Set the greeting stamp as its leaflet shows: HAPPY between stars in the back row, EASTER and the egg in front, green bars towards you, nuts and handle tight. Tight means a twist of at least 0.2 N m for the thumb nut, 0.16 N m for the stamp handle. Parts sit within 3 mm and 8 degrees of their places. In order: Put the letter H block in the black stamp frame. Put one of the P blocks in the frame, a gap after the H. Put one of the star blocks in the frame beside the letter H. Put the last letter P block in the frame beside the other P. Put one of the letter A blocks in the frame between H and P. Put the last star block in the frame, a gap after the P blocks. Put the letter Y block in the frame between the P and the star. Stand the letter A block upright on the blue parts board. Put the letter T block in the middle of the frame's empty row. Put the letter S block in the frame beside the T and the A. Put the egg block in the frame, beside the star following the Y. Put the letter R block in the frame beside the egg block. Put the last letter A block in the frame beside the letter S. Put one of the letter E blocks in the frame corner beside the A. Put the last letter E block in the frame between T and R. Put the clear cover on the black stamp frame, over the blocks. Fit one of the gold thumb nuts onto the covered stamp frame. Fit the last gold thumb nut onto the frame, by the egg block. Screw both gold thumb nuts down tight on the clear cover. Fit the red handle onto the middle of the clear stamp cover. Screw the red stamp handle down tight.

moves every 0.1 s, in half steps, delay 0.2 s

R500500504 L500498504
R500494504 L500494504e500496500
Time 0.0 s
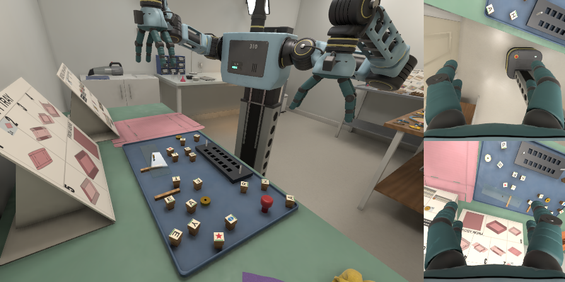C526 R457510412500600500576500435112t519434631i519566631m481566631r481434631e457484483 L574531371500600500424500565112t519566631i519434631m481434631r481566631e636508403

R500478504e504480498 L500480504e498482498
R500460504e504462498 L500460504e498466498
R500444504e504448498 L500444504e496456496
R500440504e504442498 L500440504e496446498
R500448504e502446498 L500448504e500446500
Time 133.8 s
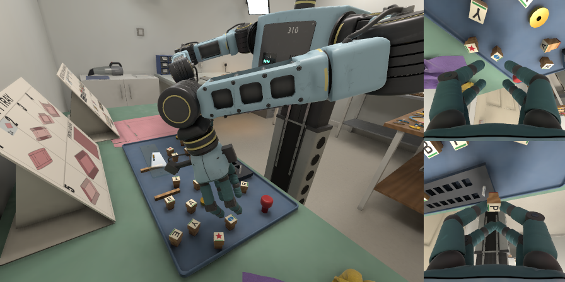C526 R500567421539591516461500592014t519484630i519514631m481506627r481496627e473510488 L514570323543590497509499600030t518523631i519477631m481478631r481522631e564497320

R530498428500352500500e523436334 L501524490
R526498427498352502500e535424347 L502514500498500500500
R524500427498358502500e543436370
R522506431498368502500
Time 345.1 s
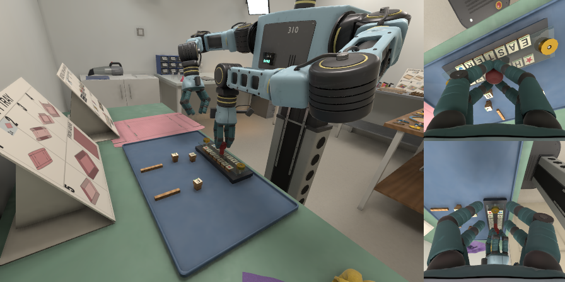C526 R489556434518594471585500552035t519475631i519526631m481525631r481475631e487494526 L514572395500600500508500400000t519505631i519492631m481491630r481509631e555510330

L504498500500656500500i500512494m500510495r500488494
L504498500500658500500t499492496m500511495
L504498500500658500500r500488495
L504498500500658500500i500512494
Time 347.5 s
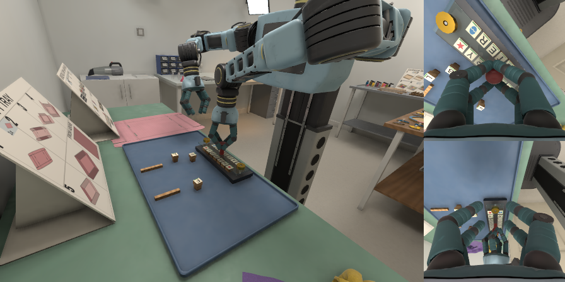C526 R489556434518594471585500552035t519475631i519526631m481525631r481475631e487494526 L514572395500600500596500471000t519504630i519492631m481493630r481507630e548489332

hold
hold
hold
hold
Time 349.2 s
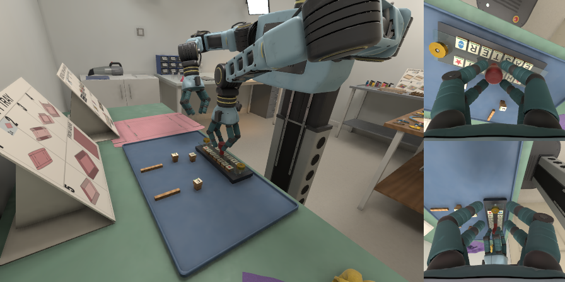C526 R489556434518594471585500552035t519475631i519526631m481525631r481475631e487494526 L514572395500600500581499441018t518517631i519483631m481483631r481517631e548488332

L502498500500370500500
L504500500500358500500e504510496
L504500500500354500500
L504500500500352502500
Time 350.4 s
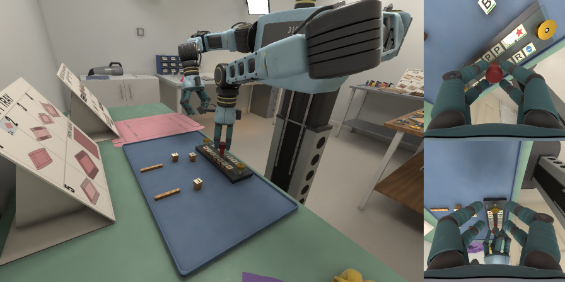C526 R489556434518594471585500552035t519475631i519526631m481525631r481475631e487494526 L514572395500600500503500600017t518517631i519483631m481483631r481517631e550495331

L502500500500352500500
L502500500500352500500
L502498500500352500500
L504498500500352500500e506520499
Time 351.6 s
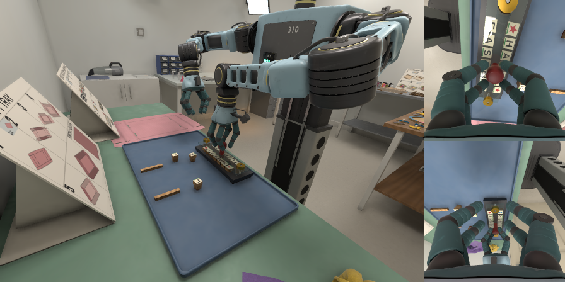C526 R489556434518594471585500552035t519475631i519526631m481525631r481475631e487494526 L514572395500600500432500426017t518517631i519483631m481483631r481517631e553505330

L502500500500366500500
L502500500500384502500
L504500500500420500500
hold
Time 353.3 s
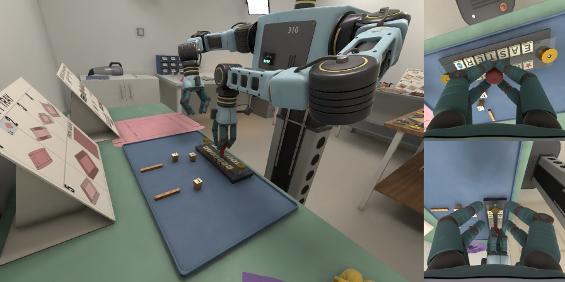C526 R489556434518594471585500552035t519475631i519526631m481525631r481475631e487494526 L514572395500600500529500404001t518508632i519491631m481487631r481513631e555512331

L502500500500506500500t500495496i500508495m500511496r500489496
L502498500500512500500t500495497i500508496
L502498500500526500500t500495498i500508497
L504498500500542500500i500508497m500508497
L504498500500578500500
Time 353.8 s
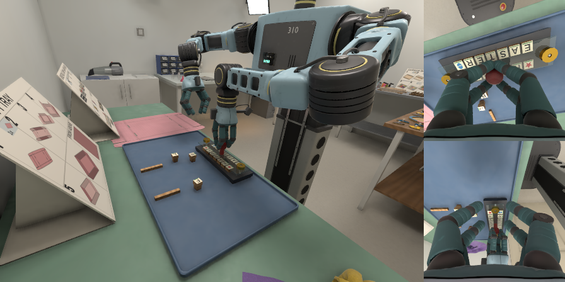C526 R489556434518594471585500552035t519475631i519526631m481525631r481475631e487494526 L514572395500600500527500404000t519506630i519493630m481490630r481510630e555512331

L504498500500612500500e492474497
L504498500500638500500
L504498500500652500500t499494497i500510495m500509496r500490496
L502498500500656500500t499493497i500511495m500510496r500488496
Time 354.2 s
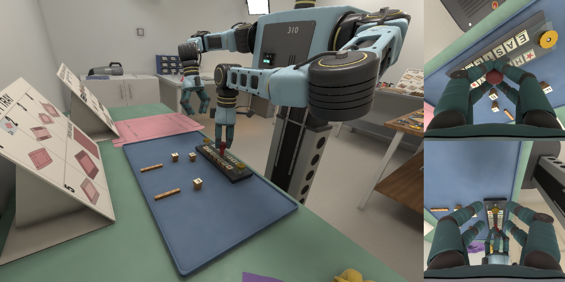C526 R489556434518594471585500552035t519475631i519526631m481525631r481475631e487494526 L514572395500600500492500400000t519506631i519493631m481491630r481510630e555510330

L502498500500658500500i500512494m500511495r500488495
L502498500500658500500e490468499
L504498500500660500500
L502498500500660500500r500488495
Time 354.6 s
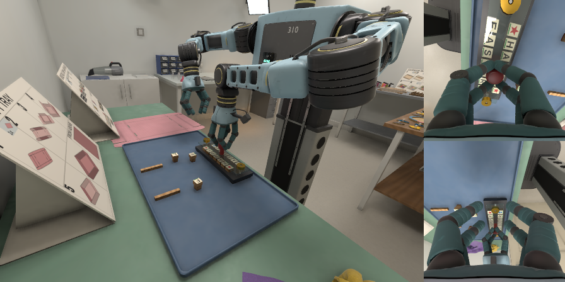C526 R489556434518594471585500552035t519475631i519526631m481525631r481475631e487494526 L514572395500600500421500439000t519506630i519493630m481492630r481509630e553505330

L504498500500658500500
L502498500500658500500
L504498500500658500500
L504498502500658500500
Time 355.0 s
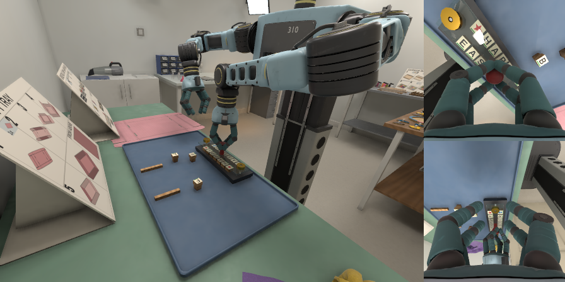C526 R489556434518594471585500552035t519475631i519526631m481525631r481475631e487494526 L514572395500600500402500521000t519506630i519493630m481493630r481509630e551500330

L504498502500658500500
L504498502500660500500e492472503
L504498502500660500500
L504498500500658500500
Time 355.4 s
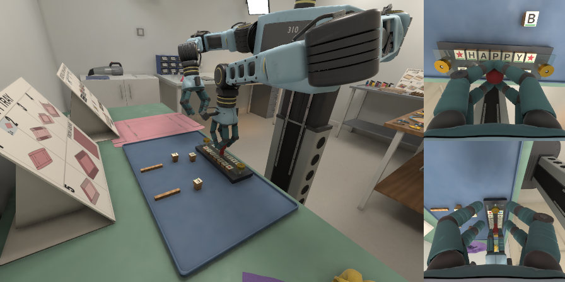C526 R489557434518594471585500552035t519475631i519526631m481525631r481475631e487494526 L514572395500600499452501588000t519506630i519493630m481493630r481508630e550497331

L504498500500658500500
L504498500500658500500
L504498500500660500500
L504498500500658498500
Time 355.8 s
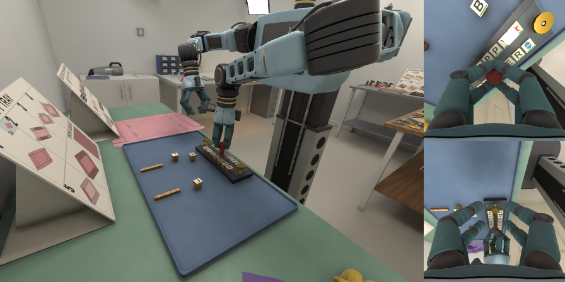C526 R489556434518594471585500552035t519475631i519526631m481525631r481475631e487494526 L514572395500600499536501593000t519505630i519493630m481493630r481508630e549493331

L504498500500658498500
L504498500500658500500
L504498500500656500500
L504498500500644500500
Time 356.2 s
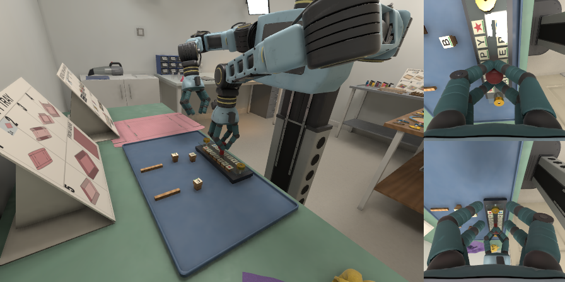C526 R489556434518594471585500552035t519475631i519526631m481525631r481475631e487494526 L514572395500600499594500533000t519505630i519493630m481493630r481508630e548491332

L504498500500626500500
L504498500500586500500
L504498500500548500500
hold
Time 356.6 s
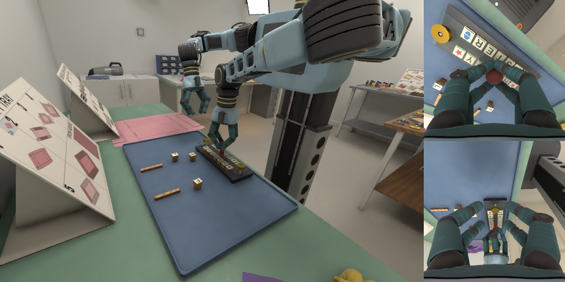C526 R489556434518594471585500552035t519475631i519526631m481525631r481475631e487494526 L514572395500600500589500455000t519505630i519493630m481493630r481508630e548489332

hold
hold
hold
hold
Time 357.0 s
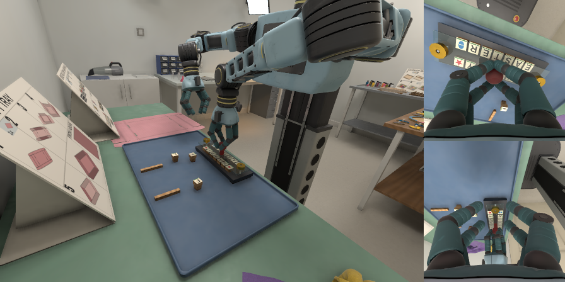C526 R489556434518594471585500552035t519475631i519526631m481525631r481475631e487494526 L514572395500600500578500437000t519505630i519493630m481493630r481508630e548488332

Lt499497498i500507496m500505497r500494497
Lt499505500i500498499m500497500r500502499
Lt499511501i500491501m500492502r500508501
L504498500t499511501i500490501m500491502r500509501
Lt500510501i500490501m500491501r500509501
Lt500504500i500495500m500493500r500505500
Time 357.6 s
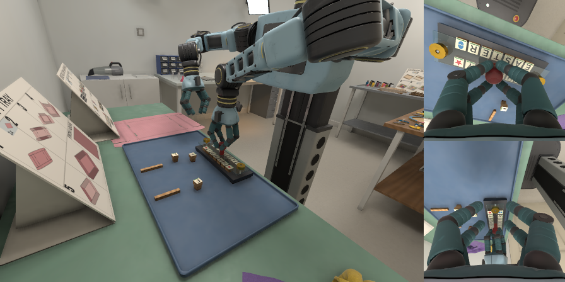C526 R489556434518594471585500552035t519475631i519526631m481525631r481475631e487494526 L514572395500600500578500437007t519512631i519489631m481488630r481512630e548488332

Lt500501500i500499500m500498500r500501500
L502500500500498500500t500499500m500501500
L502500500500484500500
L502498500500464500500t500499500i500501500
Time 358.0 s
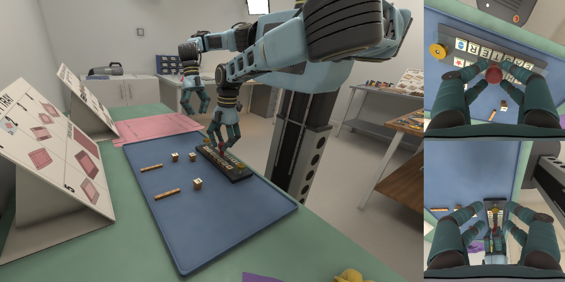C526 R489556434518594471585500552035t519475631i519526631m481525631r481475631e487494526 L514572395500600500578500438019t518518631i519482631m481481631r481518631e548488332

L502498500500426500500e498500500
L502498500500392500500
L502498500500366500500
L504498500500352500500
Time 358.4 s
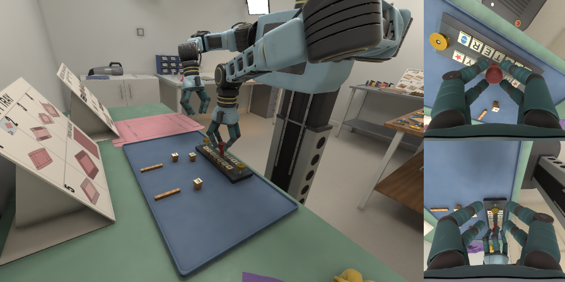C526 R489556434518594471585500552035t519475631i519526631m481525631r481475631e487494526 L514572395500600500591500458017t518517631i519483631m481483631r481517631e548489332

L504498498500348502500
L504500498500346502500
L502500500500346502500
L502498500500346500500
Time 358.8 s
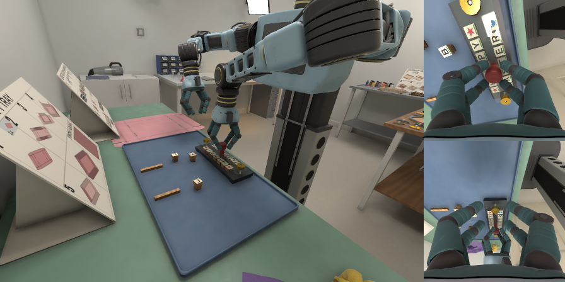C526 R489556434518594471585500552035t519475631i519526631m481525631r481475631e487494526 L514572395500600500594500535017t518517631i519483631m481483631r481517631e548490332

L502498498500346500500
L502498500500346500500
L504498500500346502500e504512498
L504500500500346502500
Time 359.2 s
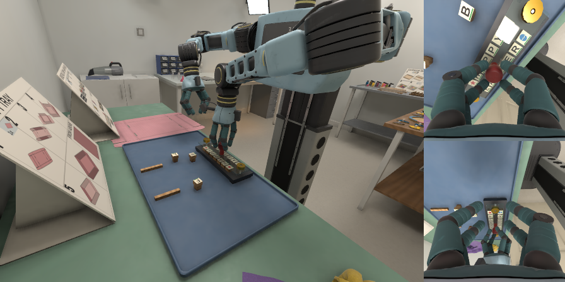C526 R489556434518594471585500552035t519475631i519526631m481525631r481475631e487494526 L514572395500600500536500593017t518517631i519483631m481483631r481517631e549493331

L504500500500346502500
L502498500500346500500
L502498500500346500500
L502498500500346500500
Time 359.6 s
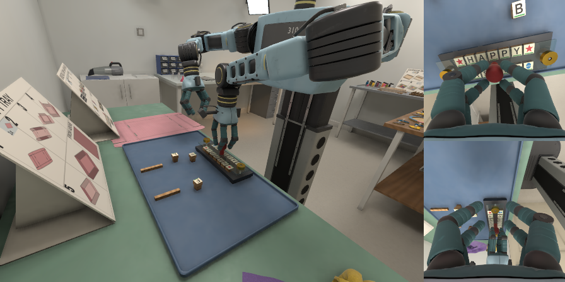C526 R489556434518594471585500552035t519475631i519526631m481525631r481475631e487495526 L514572395500600500455500589017t518517631i519483631m481483631r481517631e550496330

L502498500500346500500
L504500500500346500500
L502500500500346500500
L504500500500348500500
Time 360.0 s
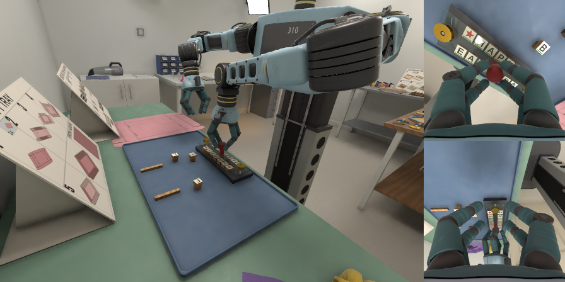C526 R489556434518594471585500552035t519475631i519526631m481525631r481475631e487495526 L514571395500600500403500526017t518517631i519483631m481483631r481517631e551499330

L502498500500360502500e506516499
L504498500500378500500
L502498500500416500500
hold
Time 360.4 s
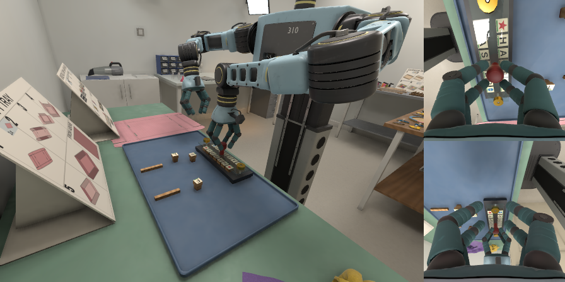C526 R489556434518594471585500552035t519475631i519526631m481525631r481475631e487495526 L514571395500600500415500448017t518517631i519483631m481483631r481517631e552503330

hold
hold
hold
hold
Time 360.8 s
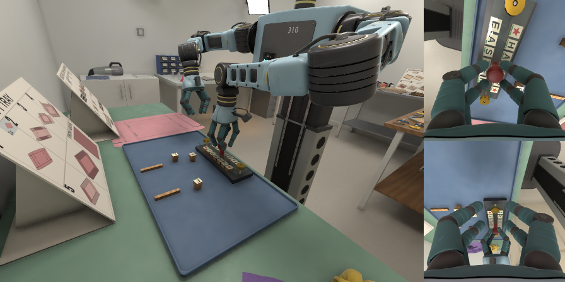C526 R489556434518594471585500552035t519475631i519526631m481525631r481475631e487494526 L514571395500600500432500426017t518517631i519483631m481483631r481517631e553504330

Lt500495500i500505500m500505500r500496500
hold
L502500498t500495500i500505500m500505500r500496500
Lt500495500i500505500m500505500r500496500
Lt500495500i500505500m500505500r500496500
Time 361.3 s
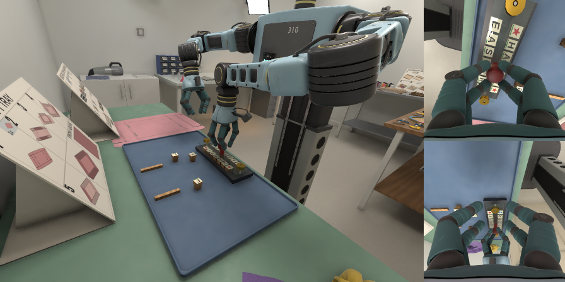C526 R489556434518594471585500552035t519475631i519526631m481525631r481475631e487494526 L514571395500600500432500426010t518513631i519487631m481487631r481514631e553504330

L504500500t500495500i500505500m500505500r500496500
Lt500494500i500505500m500500499r500501500
L504502500t500490495i500514493m500515492r500486493
Lt500481489i500528482m500529482r500471483
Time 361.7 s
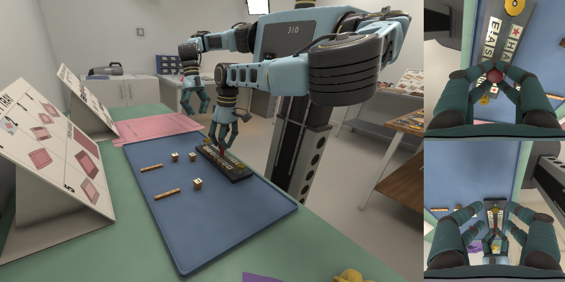C526 R489556434518594471585500552035t519475631i519526631m481525631r481475631e487494526 L514571395500600500432500426001t519509632i519491631m481490632r481511631e553504330

Lt500475482i500536471m500538471r500462472
Li500535472m500535473r500465474
L504500498500506502500m500534474r500467475
L504500498500512502500
